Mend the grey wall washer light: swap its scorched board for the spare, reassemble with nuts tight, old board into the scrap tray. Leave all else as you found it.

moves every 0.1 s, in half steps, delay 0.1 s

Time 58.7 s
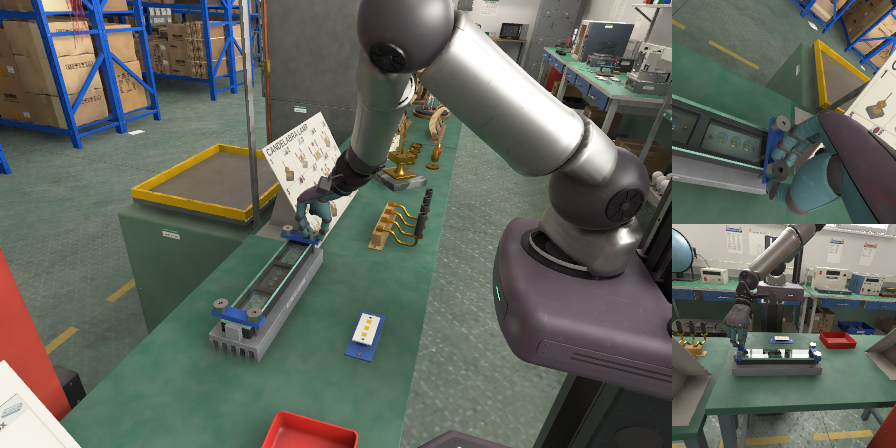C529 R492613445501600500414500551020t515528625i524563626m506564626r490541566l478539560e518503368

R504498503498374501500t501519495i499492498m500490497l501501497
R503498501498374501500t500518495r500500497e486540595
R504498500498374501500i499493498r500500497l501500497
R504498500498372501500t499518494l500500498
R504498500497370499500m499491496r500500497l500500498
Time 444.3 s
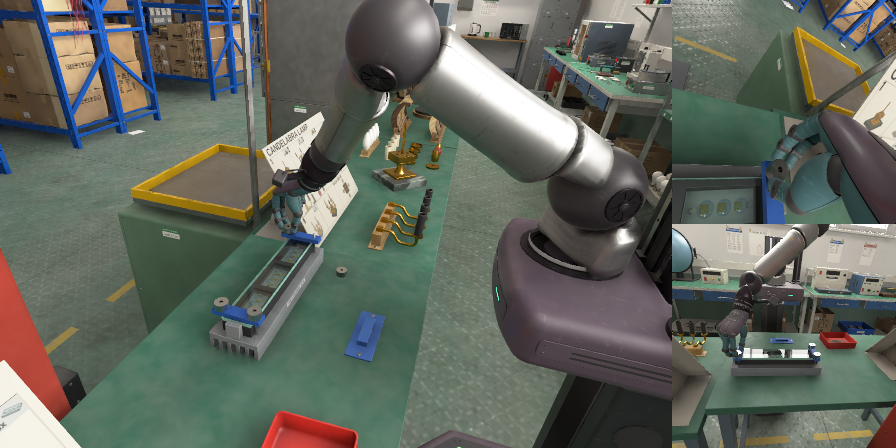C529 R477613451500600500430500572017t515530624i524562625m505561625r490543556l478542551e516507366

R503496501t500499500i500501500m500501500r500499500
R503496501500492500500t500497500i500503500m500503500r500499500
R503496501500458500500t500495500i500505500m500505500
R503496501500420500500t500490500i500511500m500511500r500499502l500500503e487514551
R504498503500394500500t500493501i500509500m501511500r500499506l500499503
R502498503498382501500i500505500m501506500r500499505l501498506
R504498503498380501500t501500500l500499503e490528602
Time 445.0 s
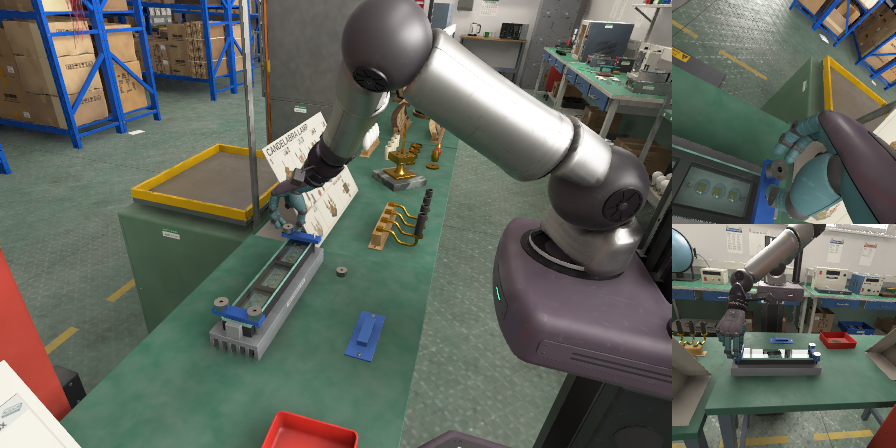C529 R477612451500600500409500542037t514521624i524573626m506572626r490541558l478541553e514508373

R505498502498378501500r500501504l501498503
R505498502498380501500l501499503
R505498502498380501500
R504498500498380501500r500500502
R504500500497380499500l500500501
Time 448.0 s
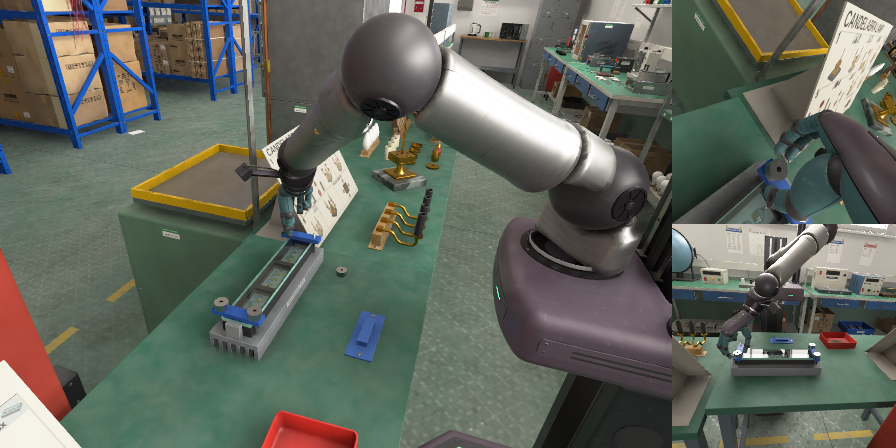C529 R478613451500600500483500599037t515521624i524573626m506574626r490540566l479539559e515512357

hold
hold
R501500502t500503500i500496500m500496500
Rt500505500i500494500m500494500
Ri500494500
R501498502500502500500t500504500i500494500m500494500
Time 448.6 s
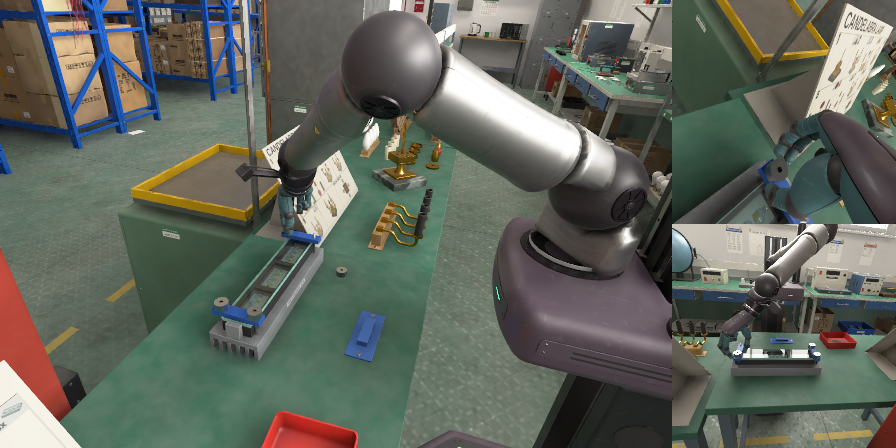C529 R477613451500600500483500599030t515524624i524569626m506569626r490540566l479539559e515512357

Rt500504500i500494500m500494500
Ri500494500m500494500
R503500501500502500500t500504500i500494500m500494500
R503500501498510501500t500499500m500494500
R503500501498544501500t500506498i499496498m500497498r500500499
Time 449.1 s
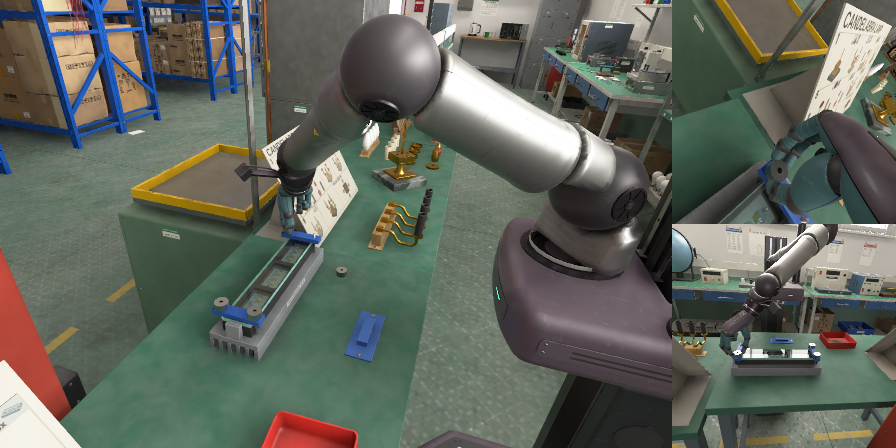C529 R477613451500600500484500599019t515528625i524562626m506562626r490540566l479539559e514512357

R503500501498584501500t501513497i498494498m500495497r500500497l500501498
R502500499500614500500t502519495i498493497m499493496l501500497
R502498499502628499500t502518495r500500497l501501497
R503498501502630499500i499490497m499491497r500500497l501501497
R503498501502630499500m500491496r500500497
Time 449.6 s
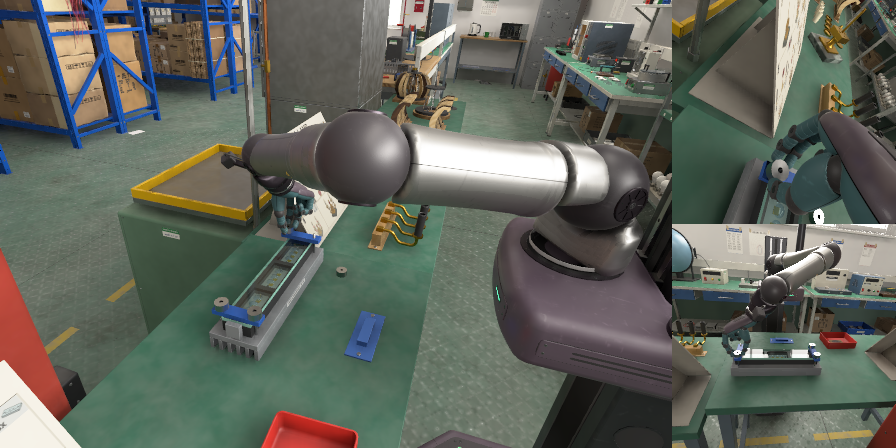C529 R477613451499600500550501587017t515530624i524561625m506561625r490540563l479540556e509534351

R503498501499626498500r500500497l500500498
R503498501499624498500r500500497l500500498
R502498503498624501500
R504498503498624501500r500501497l500501498
R504498503498624501500
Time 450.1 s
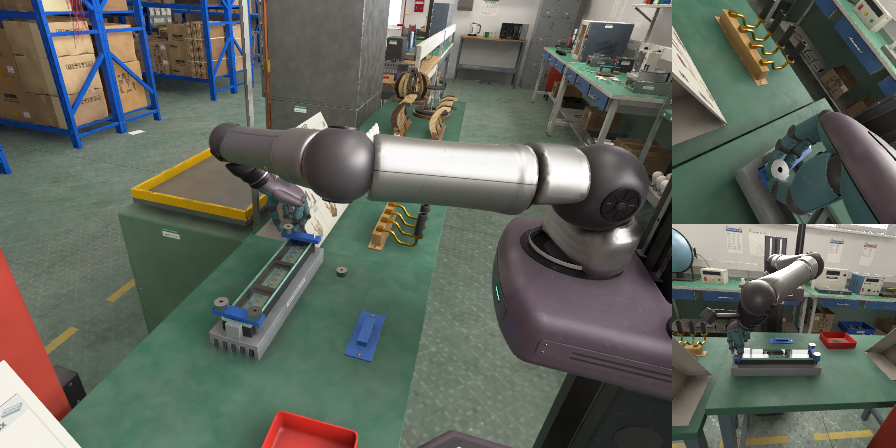C529 R477613451500600502599500512016t514530624i525561626m506561625r490540559l479540553e504544373

R504498503498622501500e517494639
R502498504496624502500t503517495r500501499l500501499e527482627
R502498504497628504500e531462611
R502496504497632504500
R502496504499636503500t504517495r499501499
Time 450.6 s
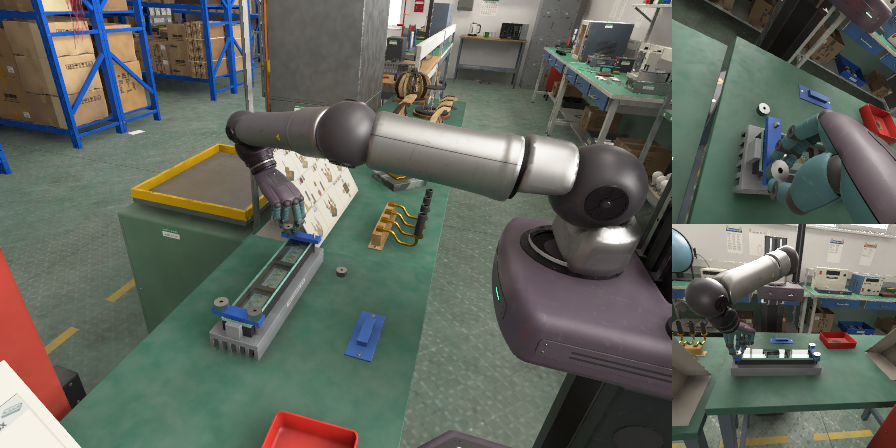C529 R477613451501600501570500429016t514529624i525560626m506561625r490542557l478542551e507542399

R502498504499638503500
R502498504499638503500
R502498504499638503500
R502498504499638503500
R504498503501634502500
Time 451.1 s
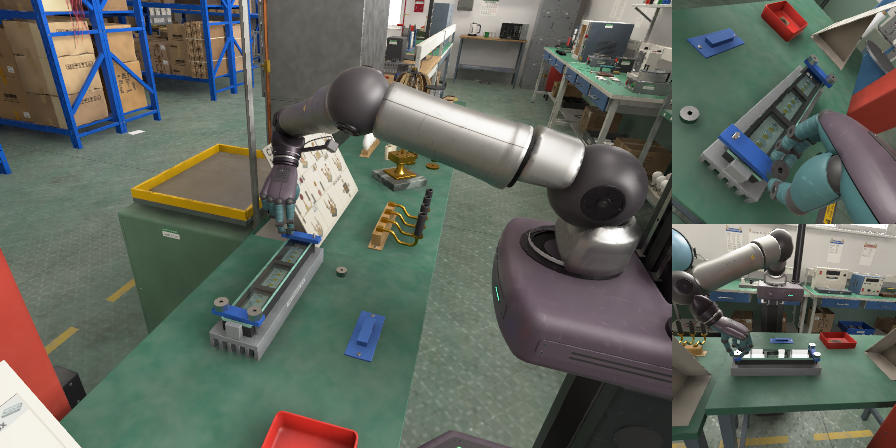C529 R477613451501600500478500403016t514529624i525560626m506561625r489542556l478542551e511531405

R504498503501630502500
R504498503501626502500
R504498503501624502500t505518495i497491497r500501500
R504498503503624501500
R505498502503624501500e503458407
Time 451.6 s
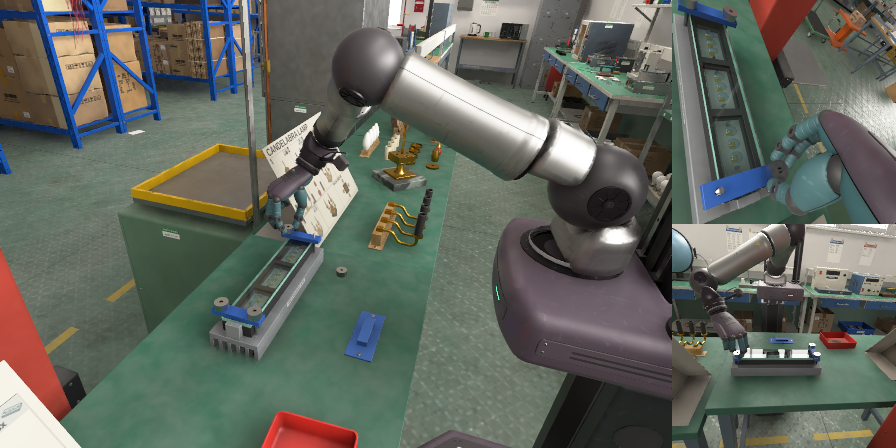C529 R477613451501600499408500460017t516529624i524560626m506561625r490543556l478542551e512517394

R505498502503624501500
R504498500503624501500t502518494m500493497
R504498500502624499500e511478396
R504498500502620499500
R504498500503590501500
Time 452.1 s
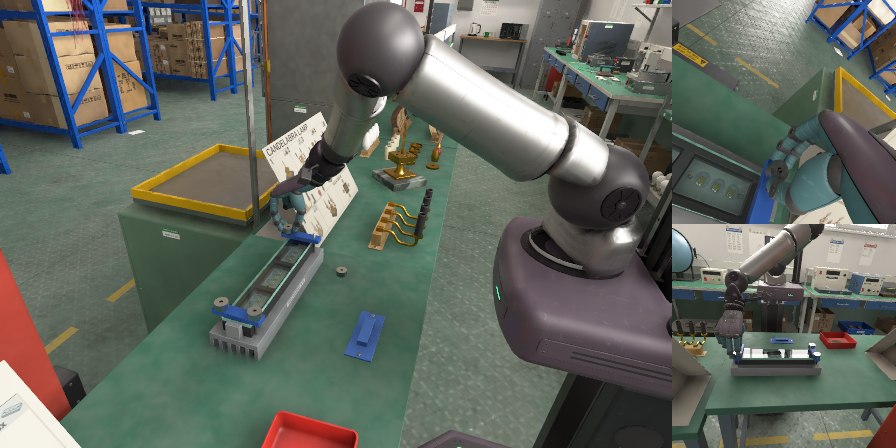C529 R477613451500600498412501548017t516529624i523561626m507561625r490543556l478542551e513510374

hold
hold
hold
hold
hold
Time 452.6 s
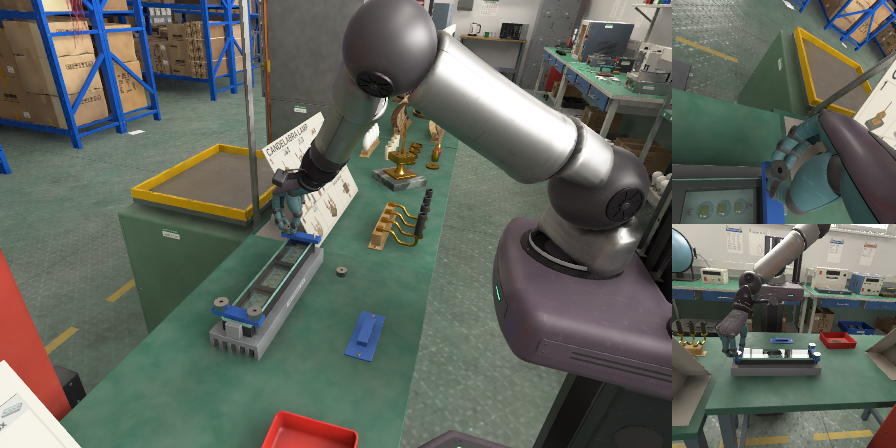C529 R477613451499600500430500572017t516529624i523561626m507561625r490543556l478542551e515508366

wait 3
R504500500
hold
Rt502517495
hold
hold
Rt501509498i499494498m500496499
R502498499t500501500i500499500m500499500
Rt500498500i500502500m500502500
R502498499500492500500t500496500i500504500m500504500
R503498501500458500500t500491499i500511499m500510499r500499502l500499501
R503496501500420500500t500491500i500512499m500512499r500498503l501498503e488516552
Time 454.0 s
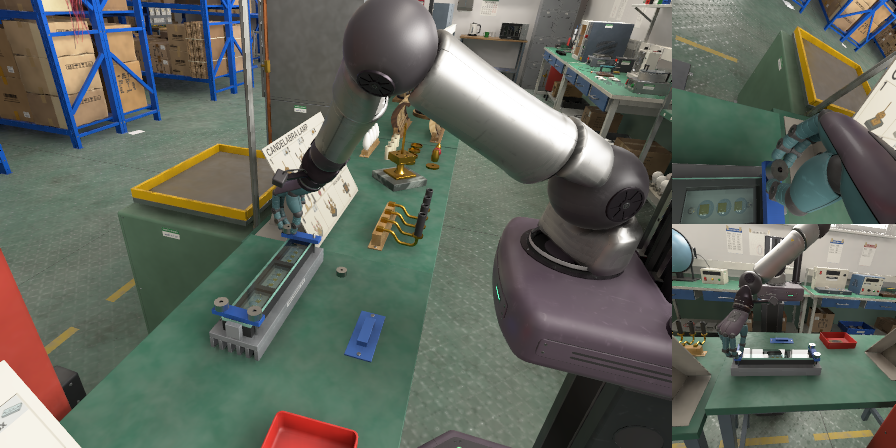C529 R477613451500600500429500571021t516527624i524564626m507564626r490543556l478542551e515508366

R504496503500390500500t499495500i500507499m500508499r501497505l501498506
R504498503500374500500i500502500m500503500r500499506l500500504
R504498503498370501500m500499500l500499502e489530609
R504498503498370501500r500500504l500500502
R505498502498370501500i500499500
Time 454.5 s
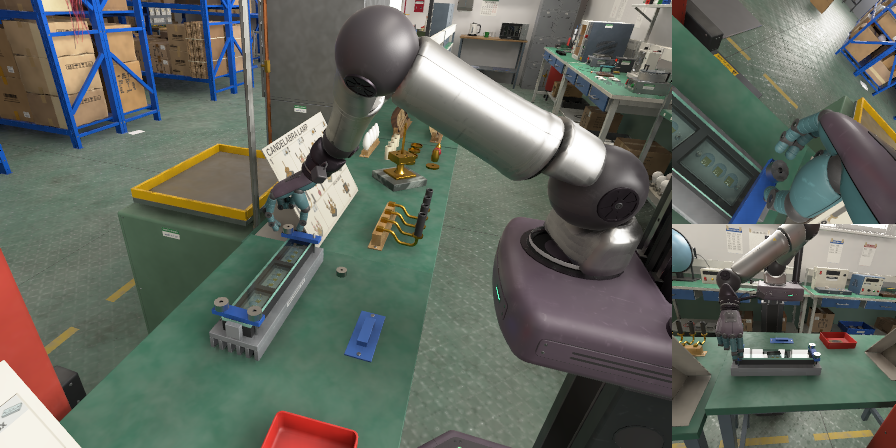C529 R477613451501600501400501504039t515520624i524574625m507574625r490541563l478540556e513512381

R505498502498370501500r500500502
R505498502498370501500r500500501l501500501
R505498502497368499500
R505498502497366499500l500500501e495574562
R504500500497364499500l500499501
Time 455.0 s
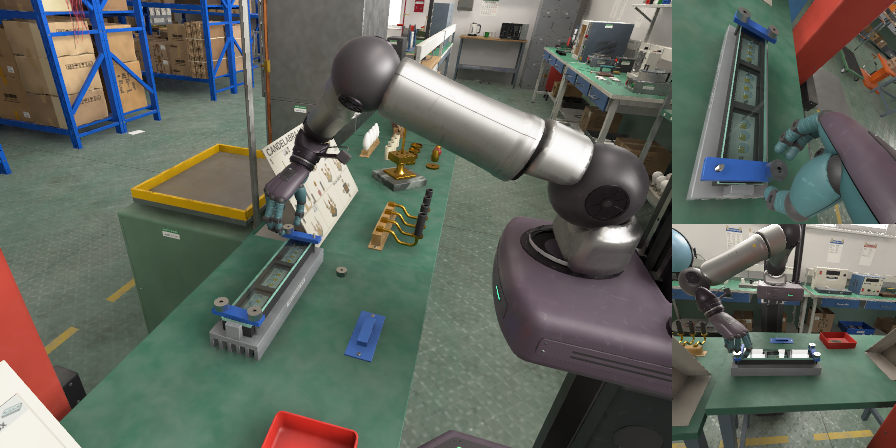C529 R477613451500600501439501421038t515520624i524573625m507573625r490540566l479540559e512522399

R504500500499362498500
R503500501499360498500
R502498499499360498500
R502498499499360498500
R501498497499360498500
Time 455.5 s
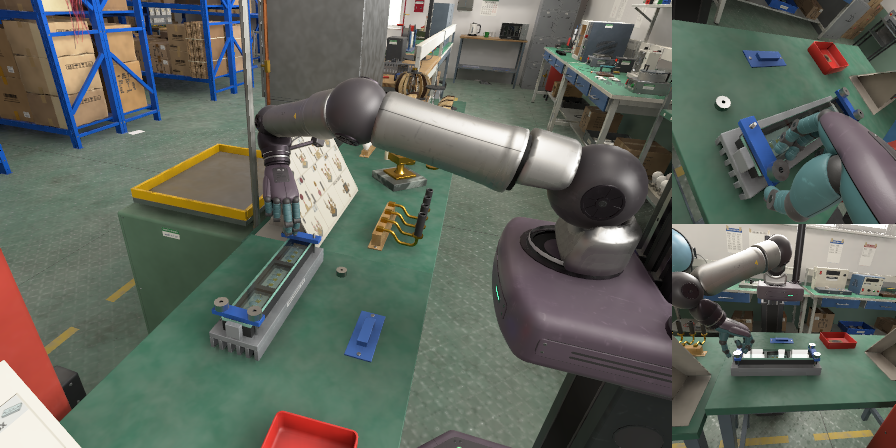C529 R477613451500600500536501407038t515520624i524573625m507573625r490540566l479539559e510536406

R501500497500360500500
R501498497502360499500
R502498499502360499500
R502496499502360499500
R502498499502360499500e497490342
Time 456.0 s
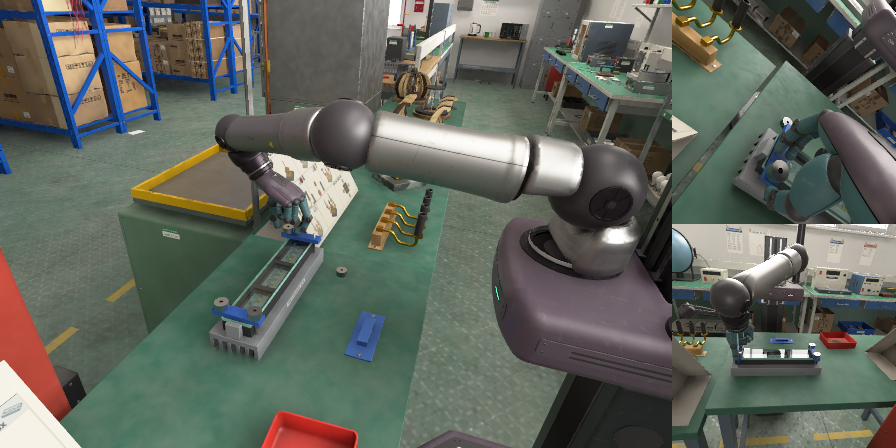C529 R477613451499600500599501484038t515520624i524573625m507573625r490540566l479539559e505540388

R503498498502360499500e508494340
R504496500503358498500e518498346
R503496501504358500500
R504496503503360501500
R505498502504360503500
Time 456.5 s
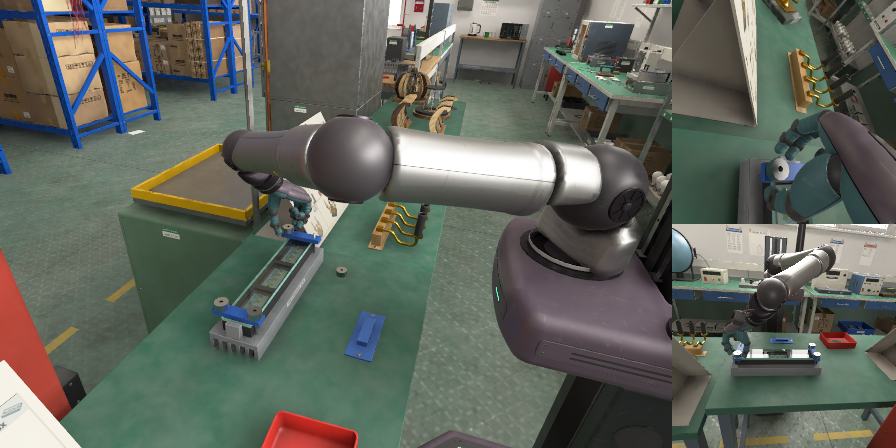C529 R477613451500600499564501577038t515520624i524573625m507573625r490540566l479539559e507536356

R505500502504364503500
R506498499504398503500
R504496500504442503500
hold
hold
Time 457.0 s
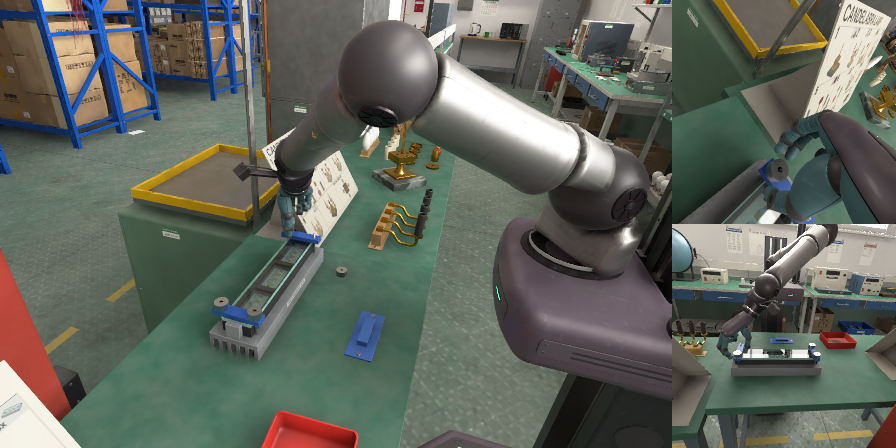C529 R477613451500600499485501599038t515520624i524573625m507573625r490540566l479539559e514513357

hold
hold
hold
R503498501
hold
R501498502
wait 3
R504498503t500504500i500495500m500496500
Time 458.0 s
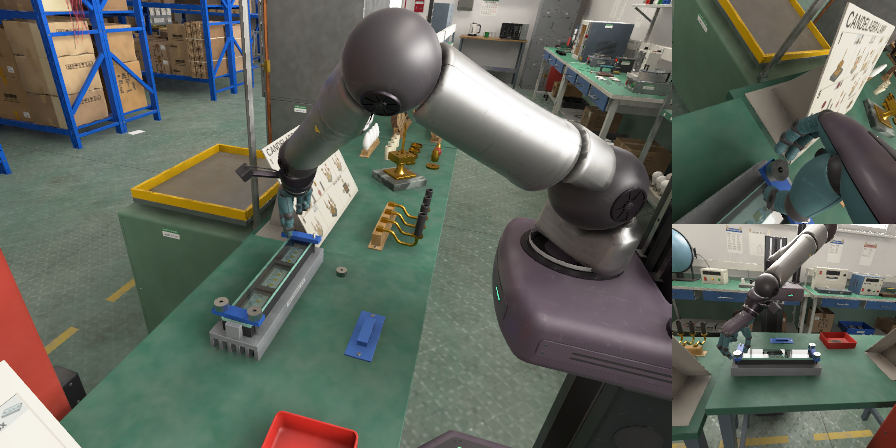C529 R477613451500600500483500598038t515520624i524573625m507573625r490540566l479539559e515511358

hold
R503498501500502500500t500504500i500495500m500496500
R503498501t500504500i500495500m500496500
Ri500495500m500496500
R503498501500502500500t500503500i500495500m500496500
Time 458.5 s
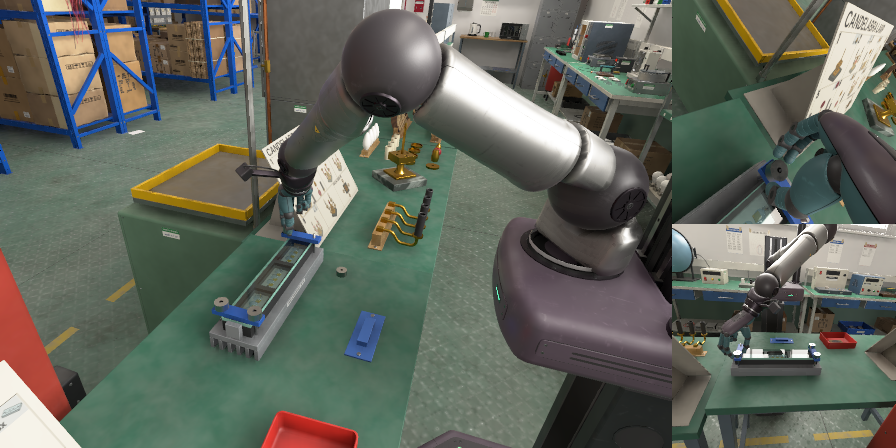C529 R477613451500600500483500599027t515525624i524566625m507568625r490540566l479539559e515511358

Rt500504500i500495500m500496500
R503500501500508500500t500504500i500495500m500496500
R503500501500544500500t500504500i499500500m500496500
R503500501500584500500t500499500m500496500
R502500499502616499500i499501499m500495500
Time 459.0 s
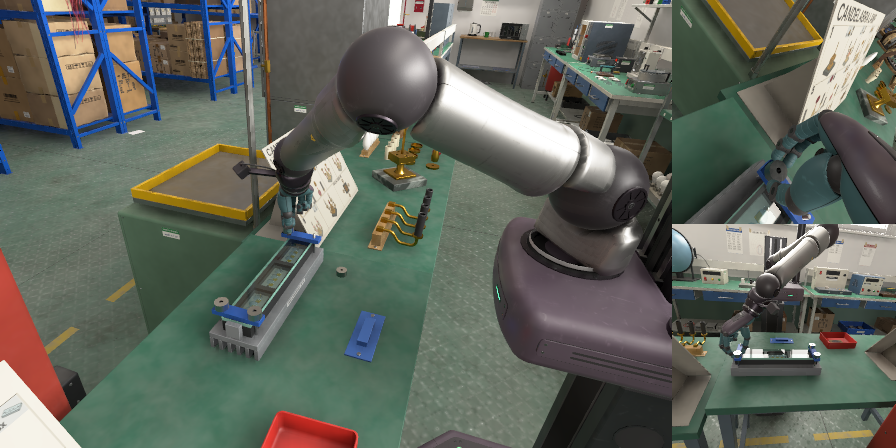C529 R478613451500600499498501600020t515527625i524563626m507562625r490540566l479539559e514515355

R500500500502628499500t501505499i500496499m500499500
R503500501502632499500t501512497i500493498m499496498r500500498l500501498
R503500501500630500500t502518495i499490498m499493496r500500497l501500497
R503498501499628498500t502518495m499491496l501501497
R504498503499626498500i498491497r500500497l501501497
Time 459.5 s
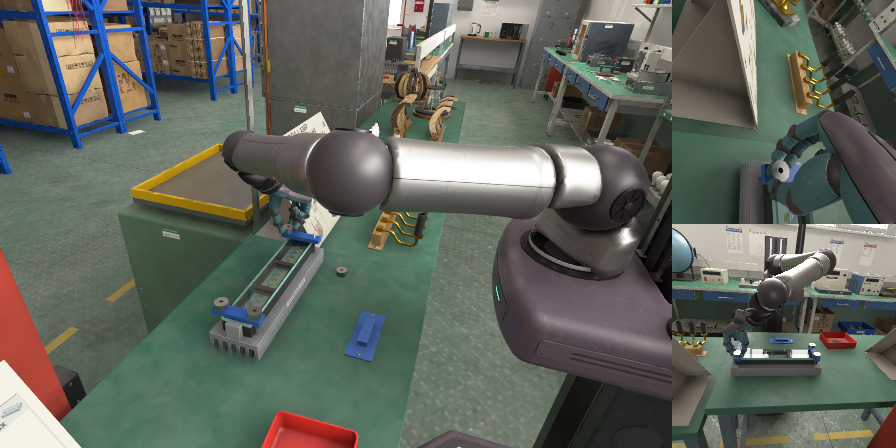C529 R477613451499600501578500562017t514529624i524561625m506562625r490540564l479539557e506540357

R504498503499624498500r500500497
R505498502498624501500l500500498
R503498501498624501500t503516495r500500497l500500498
R503498501498624501500
R504498503497626502500r500501497l500501498e528482624
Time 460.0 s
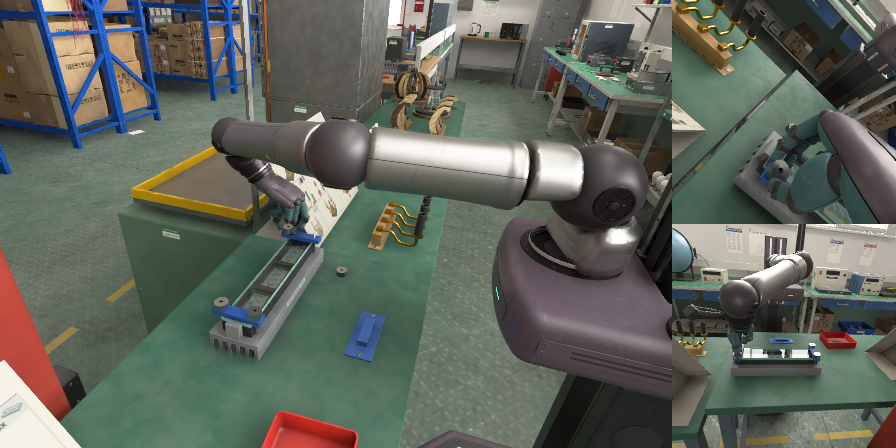C529 R477613451500600502597500476017t514530624i524561625m506562625r490540560l479540554e504545385

R504498503497628502500e532464608
R504496503497632504500e530450586
R501498502499636503500r499501498l500501498
R501498502498638501500
R501498502498638501500
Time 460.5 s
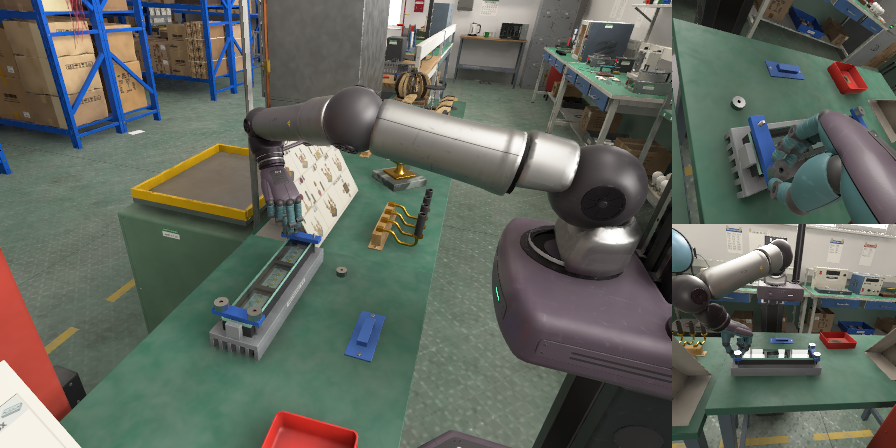C529 R477613451501600501537500407017t514530624i523561625m506562625r490541557l478541551e510538405

R502498504499638503500r500502499
R502498504499638503500
R502498504501636502500
R502498504501632502500
R504498503501626502500
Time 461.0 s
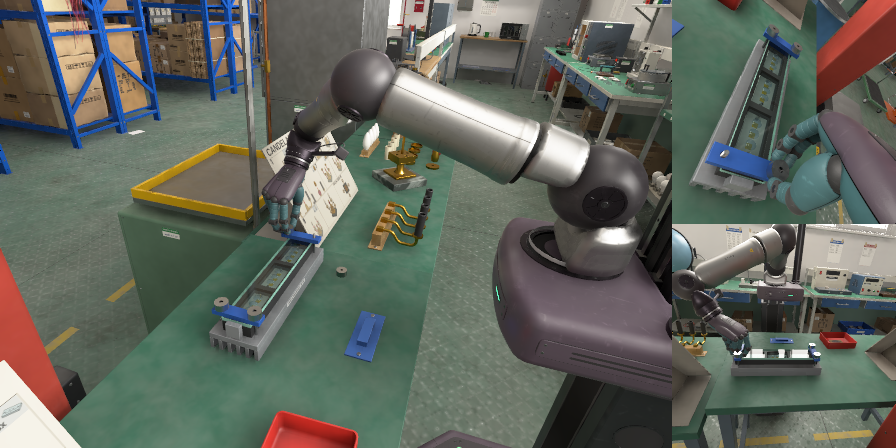C529 R477613451501600499442500419017t515530624i524561625m506562625r490543556l478542551e512525402

R504498503501622502500
R504498503500620500500
R504498503500620500500
R503498501502620499500e505466401
R503498501502620499500t499516495i498489497m500493497
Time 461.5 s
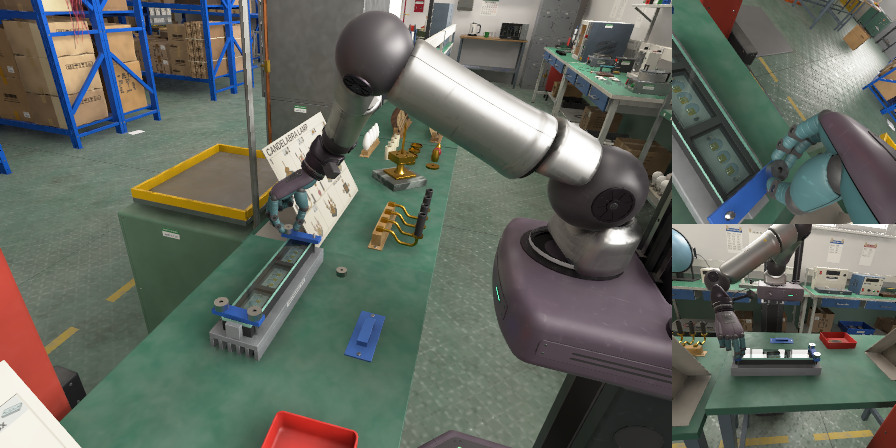C529 R477613451500600499400500496017t516530624i524561625m506561625r490543556l478542550e513513387

R503498501502622499500
R504498503503620501500t499514496i499491497m500494498
R504498503503588501500t500511497i499493497m500496498e511488437
R504496503503548501500
R504498503i498493498m500495498
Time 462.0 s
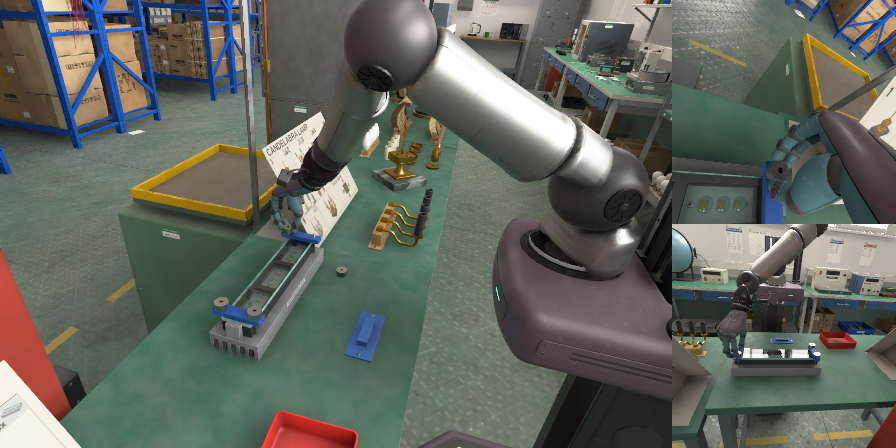C529 R477613451499600499428500569017t514529624i524561625m506562625r490543556l478542550e515507368

hold
Rt502513497
Rt502514496i499491497m500494497
Rt501508498i499495498m500496498
Rt500501500i500499500m500499500
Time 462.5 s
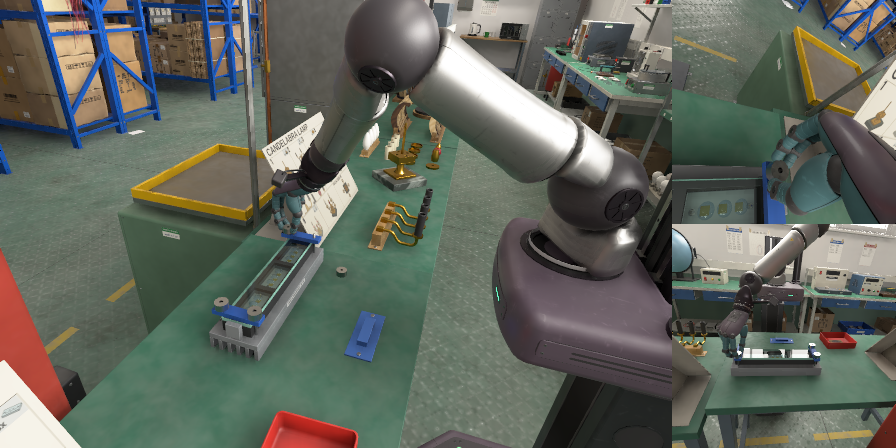C529 R477613451500600500430500572018t515529624i524561625m507562625r490543556l478542550e516507366

Rt499498500i499502500m500502500
R504496503500498500500t499496500i500504500m500504500
R503496501500478500500t500491500i500511500m500511500r500499502l500499501
R503498501500440500500t500491500i500512500r500498504l500499503
R503498501500404500500t501496500i500508500m500506500r500497505l501498506
R502498503500384500500i500502500r500498506l500499504e485522588
R501496502498378501500r500499504
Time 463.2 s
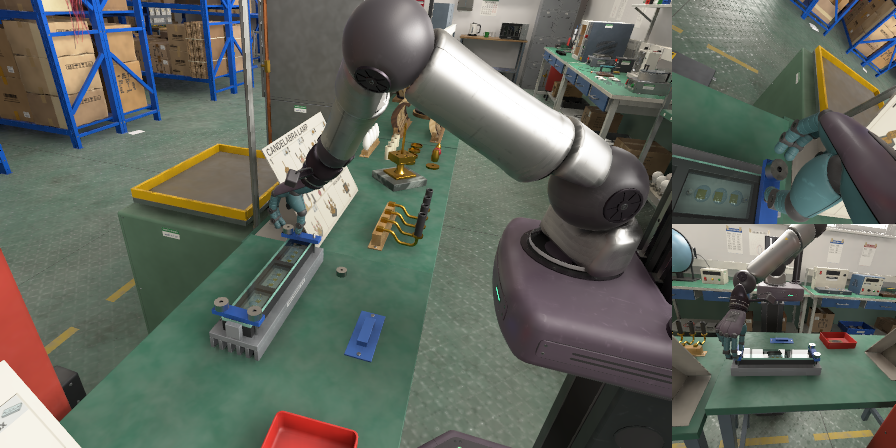C529 R477613451500600500414500550039t514519624i524574626m507573626r490541559l478540553e515508371

R503498501498378501500l500500502
R504498500498378501500r500500502
R504498500498380501500r500500502e495546590
R504498500498380501500r500500502l500500502
R504498500498380501500r500500502
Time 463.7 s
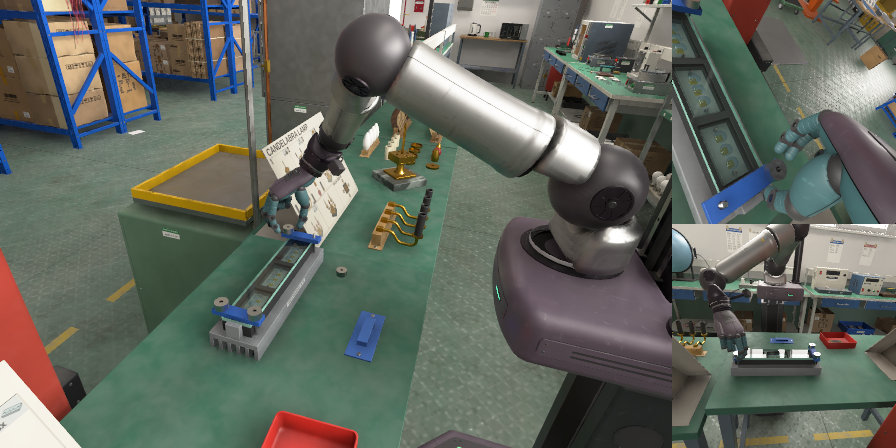C529 R477613451500600501407501464038t515520624i524573626m507573625r490540564l478540557e513514391

R504498500497378499500
R504498500497374499500l501500501
R504500500497372499500
R503500501497370499500l501499501
R502500499499370498500
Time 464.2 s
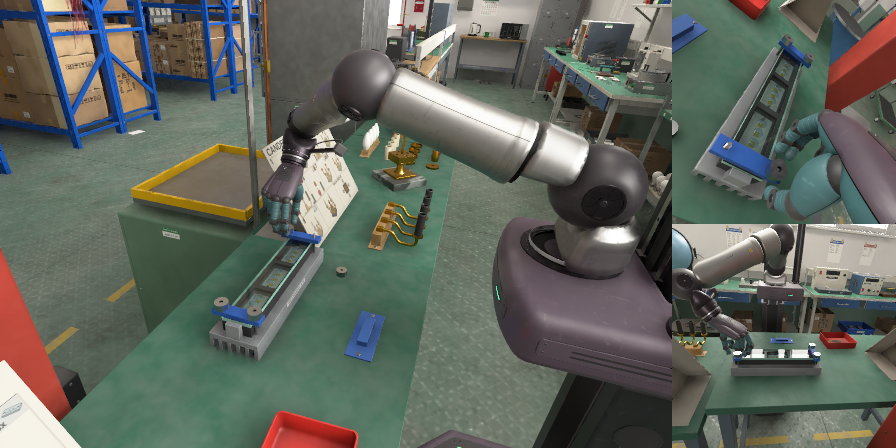C529 R477613451500600500471500404038t515520624i524573626m507573625r490540566l479540559e512526404

R502498499500370500500
R502498499500370500500
R501498497499370498500
R501500497499370498500
R501500497499370498500
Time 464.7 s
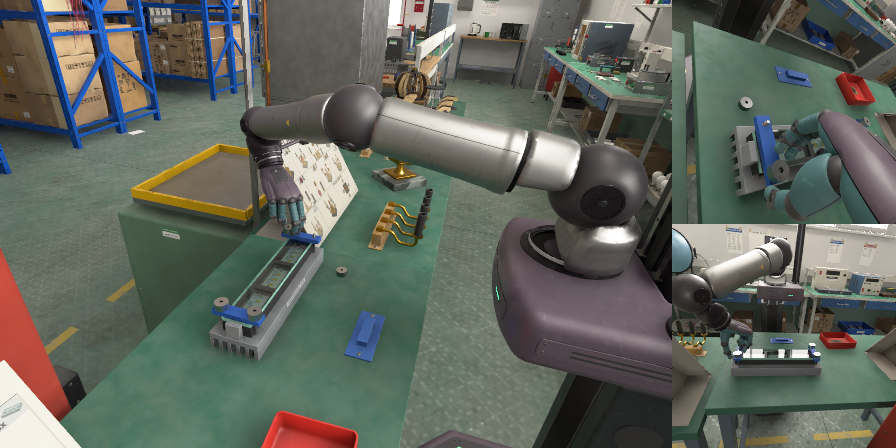C529 R477613452500600500563500422038t515520624i524573626m507573625r490540566l479539560e510538404

R502498499502368499500
R502496499502368499500
R502496499502368499500e487486356
R502496499502368499500e496498344
R503498498502368499500e506508341
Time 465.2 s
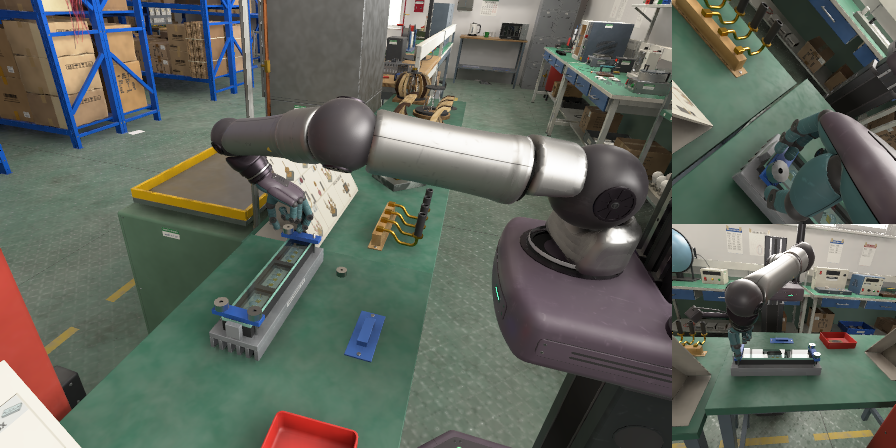C529 R477613451500600500600500507038t515520624i524573626m507573625r490540566l479539560e505538381

R503498501503368501500
R503496501503368501500
R504496503503370501500
R504498500503370501500
R505500502501370502500
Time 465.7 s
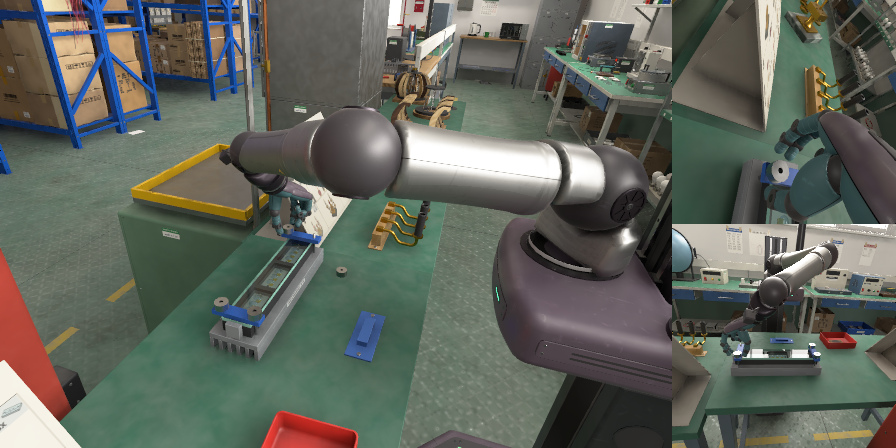C529 R477613451500600499550501587038t515520624i524573626m507573625r490540566l479539560e508533354

R507500501504388503500
R505498502504428503500
hold
hold
R503498498
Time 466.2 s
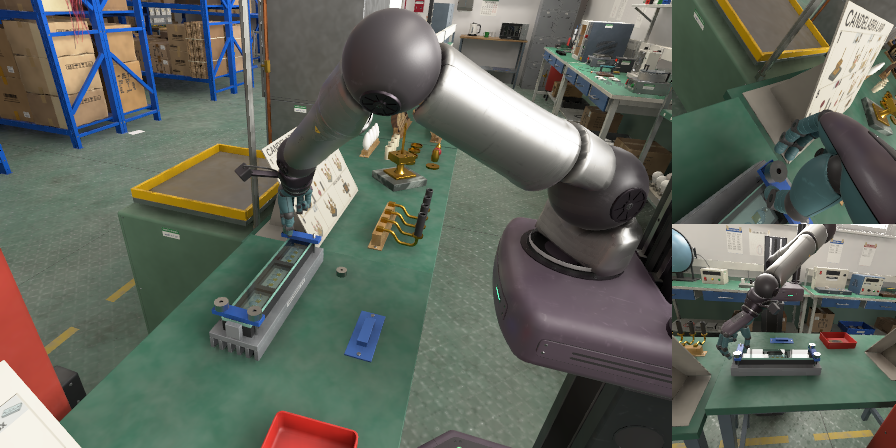C529 R477613451501600500483500599038t515520624i524573626m507573625r490540566l479539560e515511359

hold
Rt500505500i500494500m499495500
hold
R502500499501502502500i500494500m500495500
Rt500504500i500494500m500495500
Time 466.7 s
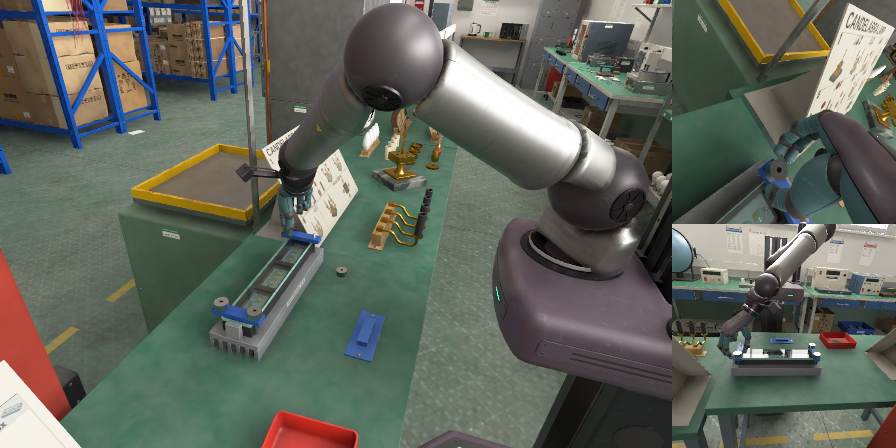C529 R477613451500600500482500598030t515524624i524569626m506569625r490540566l479539560e515510359

Rt500504500i500494500m500495500
R503498501500502500500t500504500i500494500m500495500
Rt500504500m500495500
R503498501498502501500t500499500i500499499m500494500
R503500501498506501500t500503499i499496499m500498499
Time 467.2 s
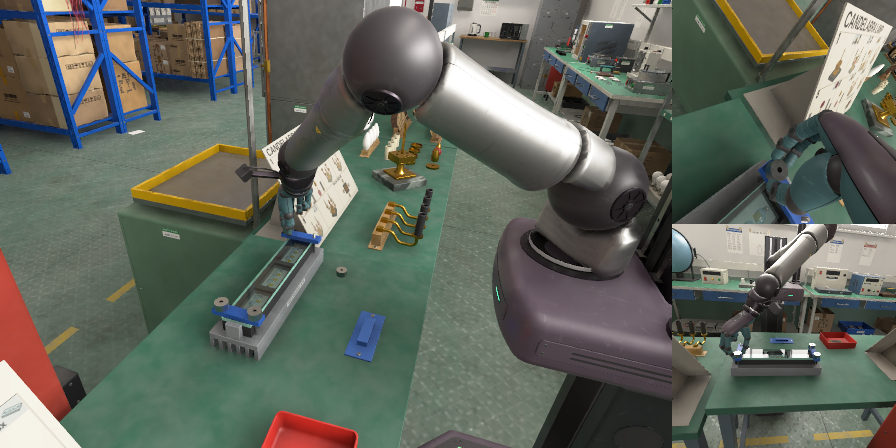C529 R477613451500600501483499599020t515528625i524563626m506563626r490540566l479539560e515511358

R503500501498540501500t501508498i499494498m500497498r500501498l500501498
R503500501500580500500t501512497i498492498m500496497r500500497l501500497
R502498499500612500500t501509498i499495498m500497498
R502498499502626499500i499495499r500500497l501500497
R503498501502630499500t502509498i499494499r500500497
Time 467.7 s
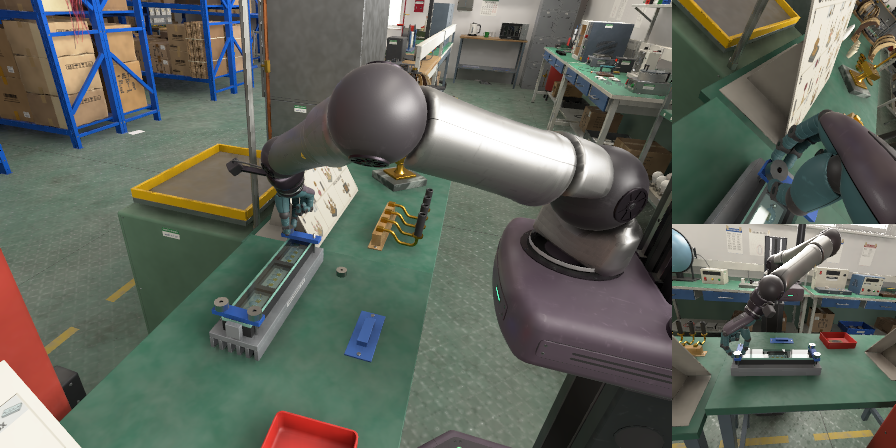C529 R477613451499600500521501598018t514529624i524562626m506562625r490540564l479539557e511526351

R503498501501632497500t503510497i499493498m500495498l500500498
R504498503499630498500r500500497l500500498
R504498503499630498500l500500498
R504498503498628501500i498493498r500501497l500501498
R504498503498628501500t504510498l500501498
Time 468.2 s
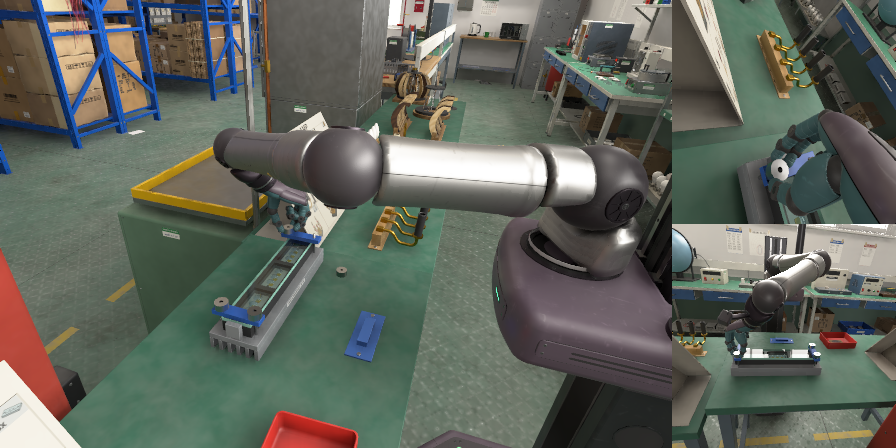C529 R477613451500600501592500539017t514530624i525561626m507563625r490540560l479539554e504543367

R504498503498628501500
R504498503498628501500r499501498l500501498
R504498503496630502500e529482626
R504496503497632504500e530460609
R504496503497634504500t503512497r500502499l500501500
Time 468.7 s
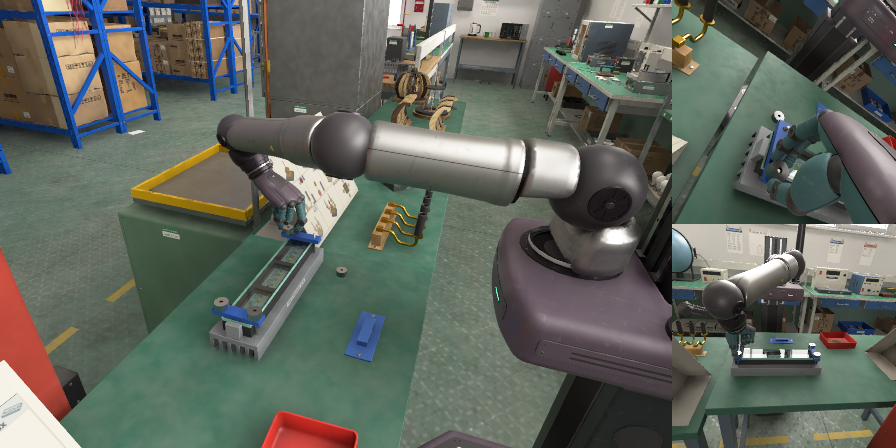C529 R477613451501600502586500449018t515529624i524561626m507562625r490541557l478541551e506544395

R502496504497636504500e527444556
R502498504499636503500
R502496504499636503500
R504496503499636503500
R504496503499636503500
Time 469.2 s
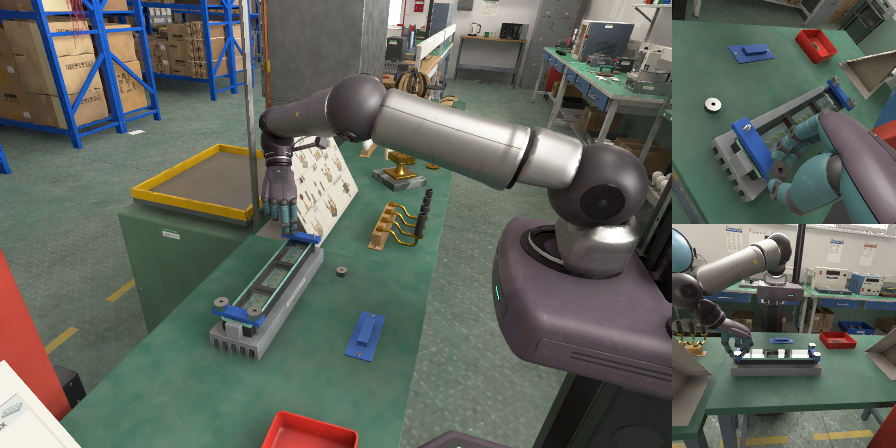C529 R477613451502600501505500400017t514529624i524561626m507562625r490543556l478542551e511533406

R504498503499634503500
R504498503501630502500t505511497
R504498503501628502500
R504496503501626502500
R503498501503624501500
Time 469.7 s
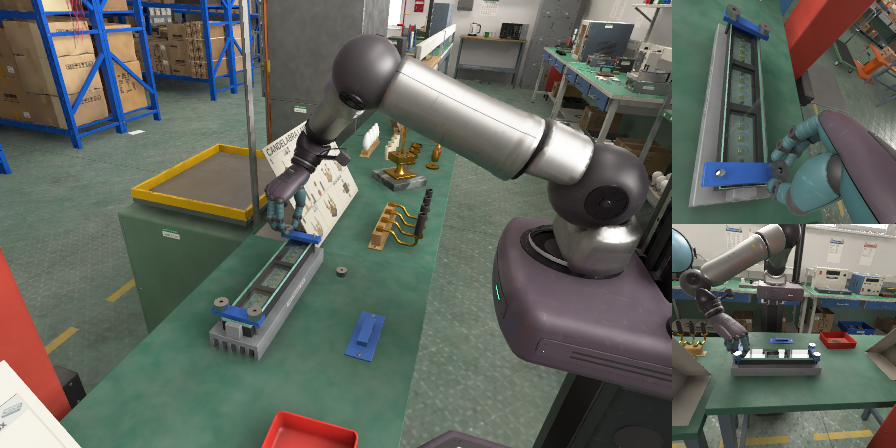C529 R477613451501600499421500439017t514529624i524561626m507562625r490543556l478542551e512518397

R504498500503624501500
R504498500503624501500e507464400
R505498502502622499500
R505498502502620499500
R505498502502616499500e514480414
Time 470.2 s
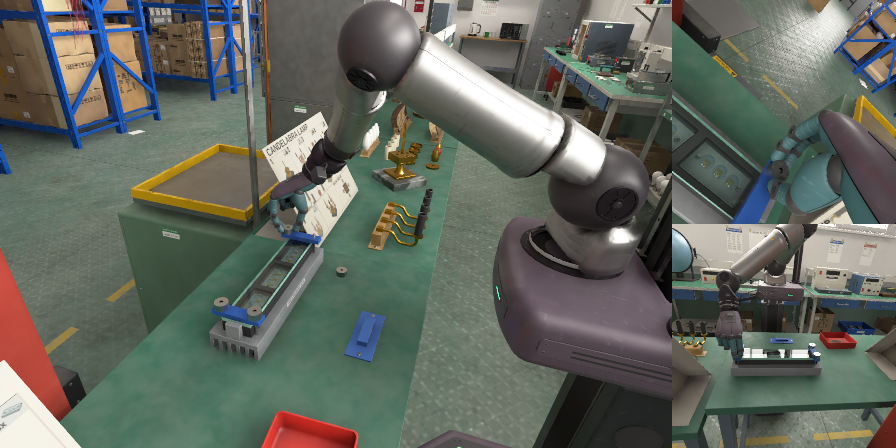C529 R477613451500600499403500524017t514529624i524561626m507562625r490543556l478542551e514509379

R505498502503602501500e512488427
R505498502503586501500e509492447
R505498502503572501500e503504455
R507498505502560499500i499495498m499492497
R507498505502544499500
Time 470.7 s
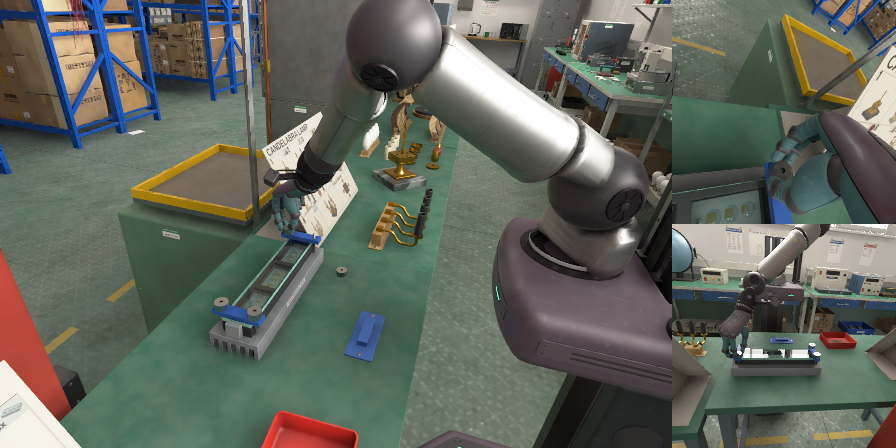C529 R477613450499600499442501582016t516531624i524559625m507565625r490543556l478542551e516507364

Rt501508498i499498499m499491497
hold
R510498506502504499500
hold
R509498504t499509498i500499500m499491497
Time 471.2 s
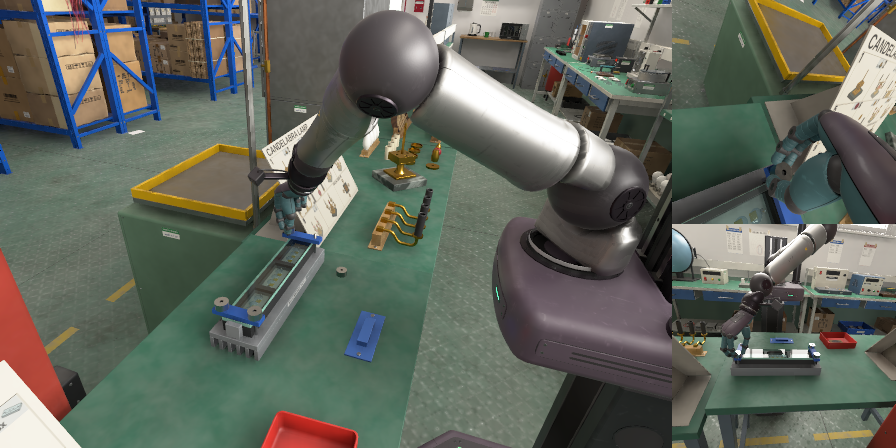C529 R476613450499600500459500591015t518531624i523558624m507564625r490543556l478542551e514512358

hold
hold
Rt499506499m500494498
Rt500501500i500500499m500499500
Rt500498500i500502500m500502500
R507496505t500497500i500504500m500504500
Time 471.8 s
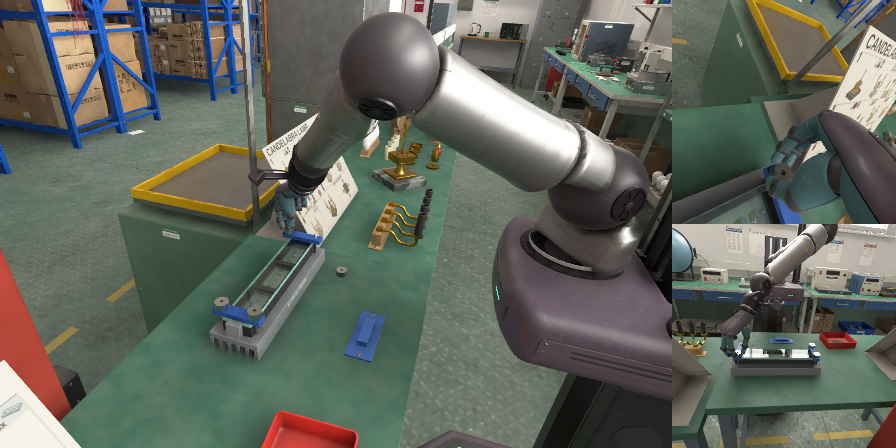C529 R477613451499600500459500591016t518530624i524558624m507564626r490543556l478542551e514512357

R506474503500498500500t499494499i500509500m500507499r500500501l500500501
R505454502500492500500t498490499i500514500m500508499r500498504l501498503
R509452500500476500500t497491500i500511501r500499503l501497504e536426537
R512464498500460500500t498496500r500498506l500499504e555392586
R515474498500448500500l500499502e556398597
